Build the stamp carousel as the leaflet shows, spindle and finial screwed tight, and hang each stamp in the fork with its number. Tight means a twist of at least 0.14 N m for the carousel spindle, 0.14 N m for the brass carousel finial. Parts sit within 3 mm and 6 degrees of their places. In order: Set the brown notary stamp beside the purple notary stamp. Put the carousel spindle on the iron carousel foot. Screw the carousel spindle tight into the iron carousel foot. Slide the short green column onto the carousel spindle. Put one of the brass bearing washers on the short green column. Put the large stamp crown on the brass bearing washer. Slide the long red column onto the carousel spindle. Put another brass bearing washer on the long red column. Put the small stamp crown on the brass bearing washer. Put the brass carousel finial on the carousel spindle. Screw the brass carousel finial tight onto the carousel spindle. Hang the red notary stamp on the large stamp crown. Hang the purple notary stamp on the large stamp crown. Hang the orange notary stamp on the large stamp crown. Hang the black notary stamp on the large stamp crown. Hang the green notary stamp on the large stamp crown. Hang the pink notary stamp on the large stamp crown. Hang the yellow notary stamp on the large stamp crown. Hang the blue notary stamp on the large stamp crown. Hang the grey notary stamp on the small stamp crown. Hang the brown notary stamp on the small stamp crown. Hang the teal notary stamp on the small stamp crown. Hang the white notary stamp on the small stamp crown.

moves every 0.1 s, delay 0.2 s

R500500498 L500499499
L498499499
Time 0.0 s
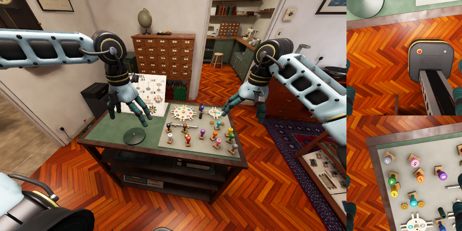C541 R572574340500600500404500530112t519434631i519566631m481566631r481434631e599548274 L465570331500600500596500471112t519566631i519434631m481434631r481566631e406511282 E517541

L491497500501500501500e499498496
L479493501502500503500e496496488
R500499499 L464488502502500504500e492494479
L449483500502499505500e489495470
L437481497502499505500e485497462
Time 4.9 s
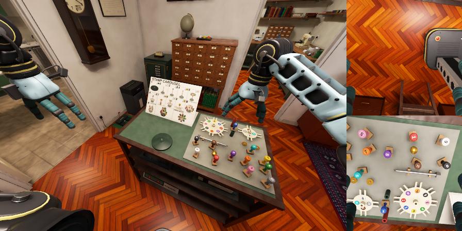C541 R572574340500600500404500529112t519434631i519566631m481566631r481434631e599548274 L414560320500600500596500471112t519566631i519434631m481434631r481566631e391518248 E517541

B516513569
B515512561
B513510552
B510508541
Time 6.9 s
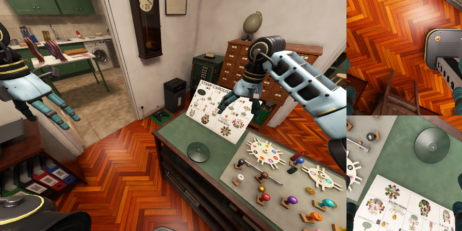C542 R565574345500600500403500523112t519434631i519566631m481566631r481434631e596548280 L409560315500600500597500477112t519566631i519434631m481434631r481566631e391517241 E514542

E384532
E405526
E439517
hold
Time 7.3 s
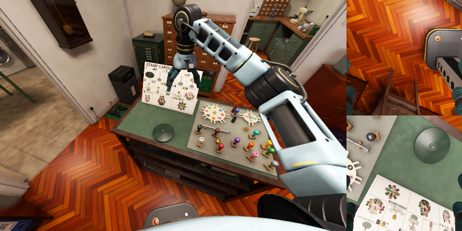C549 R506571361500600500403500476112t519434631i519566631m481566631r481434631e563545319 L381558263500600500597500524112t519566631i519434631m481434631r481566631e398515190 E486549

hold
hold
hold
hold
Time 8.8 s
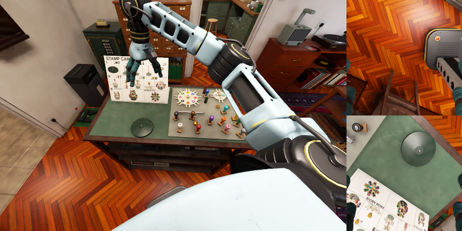C553 R473572356490599495424489436112t519434631i519566631m481566631r481434631e545544330 L377556237500600500590500544112t519566631i519434631m481434631r481566631e410514169 E474552

R469498470497458529500e511499501
R468494467499457534500e511499502
R467491466501458538500e514500501
R468486467503460543500e516500501
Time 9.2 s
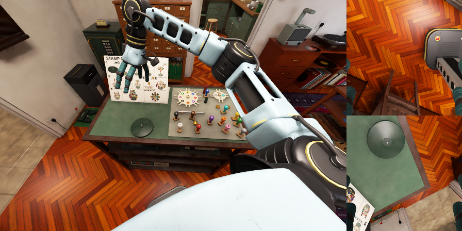C553 R464573349473595484459473413112t519434631i519566631m481566631r481434631e548543330 L377556237500600500590500544112t519566631i519434631m481434631r481566631e410514169 E474552

R469481470505465546500e515500501
R471477475508471549500e516501501
R473474484511479551500e519501500
R477474495515488551500e519499500
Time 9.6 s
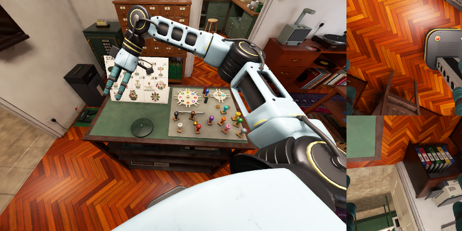C553 R450568336444574462525472407112t519434631i519566631m481566631r481434631e552543331 L377556237500600500590500544112t519566631i519434631m481434631r481566631e410514169 E474552

R481476508518497549500e521500499
R486481522522507544500e520501499
R492490536525516537500e519502499
R499501548527524528500e520501498
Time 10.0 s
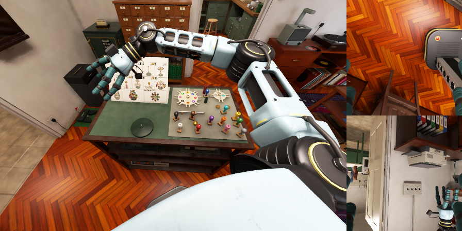C553 R441559333418539457550510414112t519434631i519566631m481566631r481434631e558542331 L377556237500600500590500544112t519566631i519434631m481434631r481566631e410514169 E474552

R507513558528531517500e519502498
R515524567528537505500e516501498
R523536573527541492500e513500498
R531547572524543479500e506499499
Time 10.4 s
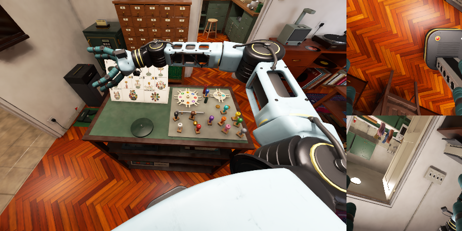C553 R438557348402514486519550416112t519434631i519566631m481566631r481434631e564543330 L377556237500600500590500544112t519566631i519434631m481434631r481566631e410514169 E474552

R542560562518540466500e503497499
R552569545511533455500e499498500
R562574524504524447500e498497500
R571573504496515443500e498497500
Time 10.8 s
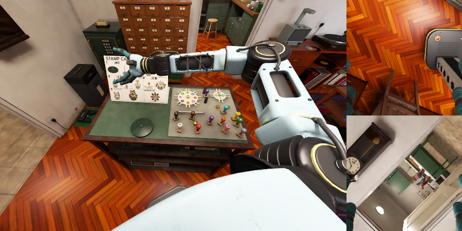C553 R447572373411527537493573432112t519434631i519566631m481566631r481434631e568543330 L377556237500600500590500544112t519566631i519434631m481434631r481566631e409514169 E474552

R580566491488510444500e502497499
R591552488479510450500e508498498
R603535492472516460500e519497495
R609518496467523473500
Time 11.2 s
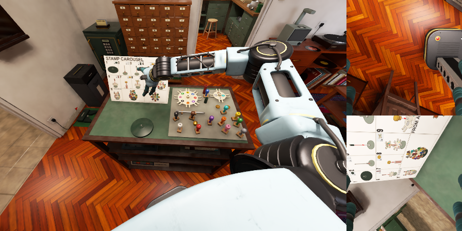C553 R466594379446565554518572432112t519434631i519566631m481566631r481434631e569542329 L377557237500600500590500544112t519566631i519434631m481434631r481566631e410514169 E474552

R606506497467529484500
R594497494470529491500
R577494491474526496500
R559492490479521498500
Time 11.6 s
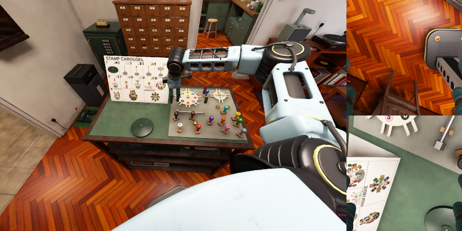C553 R506607377492595531523532408112t519434631i519566631m481566631r481434631e578542327 L377556237500600500590500544112t519566631i519434631m481434631r481566631e409514169 E474552

R542493490483516499500
R527495492489510500500
R514497495494506500500
hold
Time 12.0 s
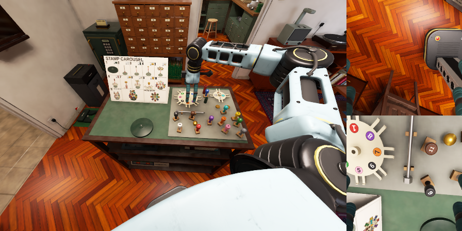C553 R528605374500600506498506400112t519434631i519566631m481566631r481434631e588543323 L377556237500600500590500544112t519566631i519434631m481434631r481566631e409514169 E474552

R502499499499501499500
hold
hold
hold
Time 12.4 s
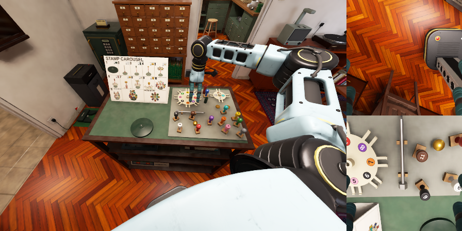C553 R532604372500600500493500400112t519434631i519566631m481566631r481434631e589544322 L377556237500600500590500544112t519566631i519434631m481434631r481566631e409514169 E474552

hold
R501499499
R502499498
hold
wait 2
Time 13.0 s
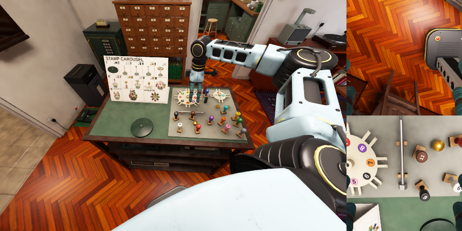C553 R532604372500600500493500400112t519434631i519566631m481566631r481434631e589543322 L377556237500600500590500544112t519566631i519434631m481434631r481566631e409514169 E474552

R500509499t500502500i500498500m500498500r500502500
R500520500t500512500i500488500m500488500r500512500
R500532500500500501500e496506503
R501539500t500511500i500489500m500489500r500511500
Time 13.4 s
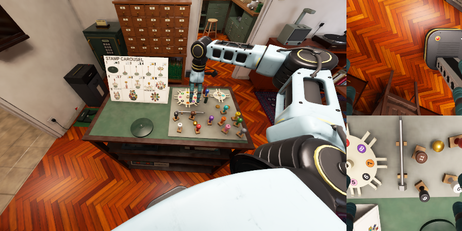C553 R532606372500600500493500400112t519435631i519565631m481565631r481435631e589544322 L377556237500600500590500544112t519566631i519434631m481434631r481566631e409514169 E474552

R501537499t500511500i500489500m500489500r500511500
R501530499t500511500i500489500m500489500r500511500
R501518499t500511500i500489500m500489500r500511500
Rt500511500i500489500m500490500r500511500
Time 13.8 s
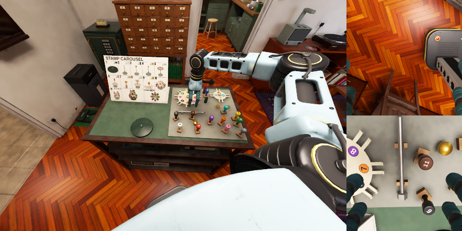C553 R532616372500600500493500400088t519448631i519553631m481553631r481447631e588546323 L377556237500600500590500544112t519566631i519434631m481434631r481566631e409514169 E474552

Rt500511500i500489500m500489500r500511500
Rt500511500i500489500m500489500r500511500
Rt500512500i500489500m500489500r500511500
R501500499t500510500i500488500m500488500r500512500
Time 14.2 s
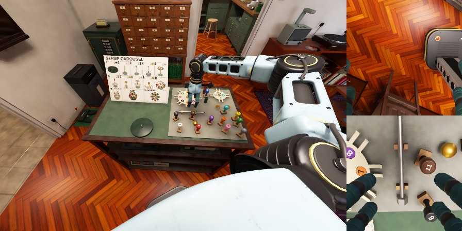C553 R532621372500600500493500400058t519464631i519539632m481539632r481461632e588548323 L377556237500600500590500544112t519566631i519434631m481434631r481566631e409514169 E474552

Rt500506500i500495500m500493500r500507500
Rt500504499i500494499m500494499r500506499
Rt500504499i500496499m500496499r500504499
Rt500507498i500490497m500490497r500510497
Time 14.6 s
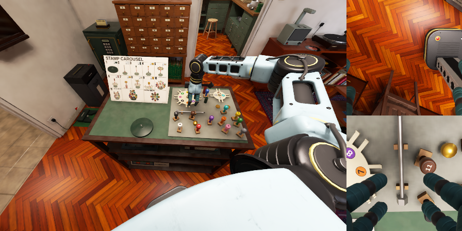C553 R532621372500600500493500400038t519475632i519528632m481528632r481472632e588548323 L377556237500600500590500544112t519566631i519434631m481434631r481566631e409514169 E474552

Rt500502499i500497499m500496499r500504499
Rt500498500i500499500m500500501r500500501
Rt500496501i500502501m500503501r500497501
hold
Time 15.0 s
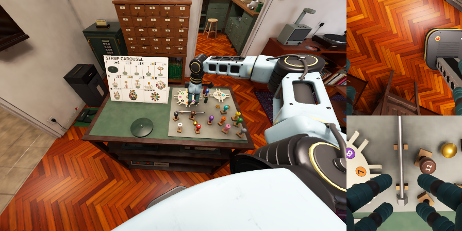C553 R532621372500600500493500400026t519479630i519522630m481521630r481479630e588548323 L377556237500600500590500544112t519566631i519434631m481434631r481566631e409514169 E474552

hold
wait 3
R499514501500499500500
R498528503
R498538504
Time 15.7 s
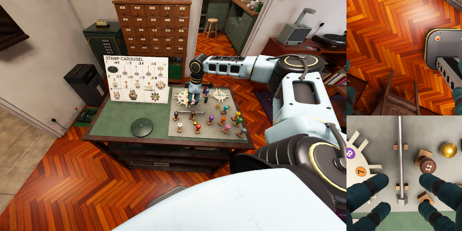C553 R532621372500600500493500400032t519476631i519524631m481524631r481476631e588548323 L377556237500600500590500544112t519566631i519434631m481434631r481566631e409514169 E474552

R499538503
R500526501
R501513499
hold
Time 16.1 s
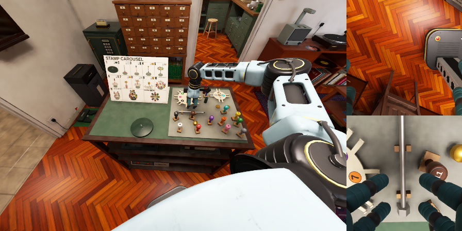C553 R531632374500600499494499400032t519476631i519524631m481524631r481476631e584552325 L377556237500600500590500544112t519566631i519434631m481434631r481566631e409514169 E474552

hold
hold
hold
R502487502500497493500t500498500i500503500m500502500r500498500
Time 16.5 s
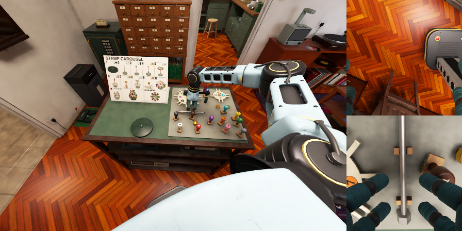C553 R531635374500600500494500400032t519476631i519524631m481524631r481476631e584553325 L377556237500600500590500544112t519566631i519434631m481434631r481566631e409514169 E474552

R505475501500495488500e489486504
R511470483500497490500e508484496
R517475464500501497500e529487485
R520487461500503504500
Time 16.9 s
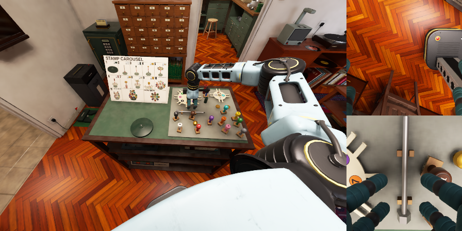C553 R532631374507600500497500400035t519474631i519526631m481526631r481475631e582552325 L377556237500600500590500544112t519566631i519434631m481434631r481566631e409514169 E474552

R519497471500503509500
R513502485499502508500
hold
R502501498
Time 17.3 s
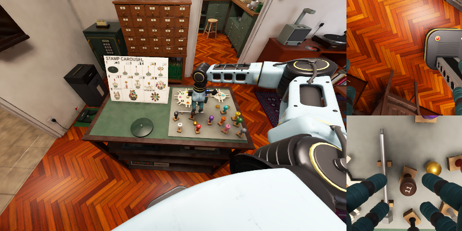C553 R538627363503600501495501400036t519474631i519527631m481526631r481474631e593549320 L377556237500600500590500544112t519566631i519434631m481434631r481566631e409514170 E474552

hold
hold
hold
hold
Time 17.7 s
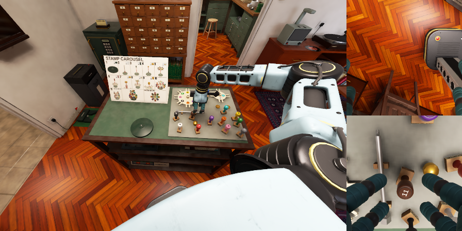C553 R539627362501600500494500400036t519474631i519527631m481526631r481474631e597549317 L377556238500600500590500544112t519566631i519434631m481434631r481566631e409514169 E474552

R501507499
R501515499500500501500
R501521498
R501523499
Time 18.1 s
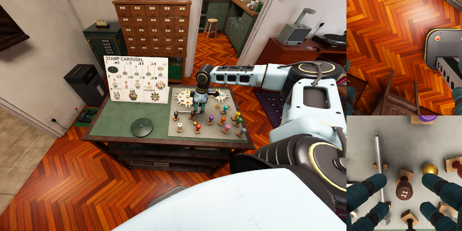C553 R539628362501600500494500400036t519474631i519527631m481526631r481474631e596550318 L377556238500600500590500544112t519566631i519434631m481434631r481566631e409514169 E474552

R501521499
R501517499
R500510499
hold
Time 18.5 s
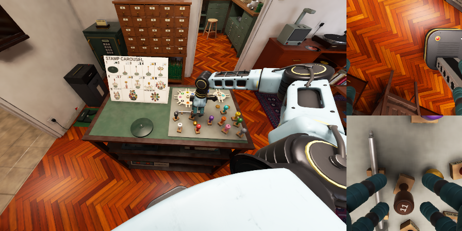C553 R539636362500600499494499400036t519474631i519527631m481526631r481474631e595552318 L377556237500600500590500544112t519566631i519434631m481434631r481566631e409514169 E474552

hold
Rt500506500i500495500m500494500r500506500
Rt500501500i500499500m500498500r500502500
Rt500504499i500493499m500493499r500507499
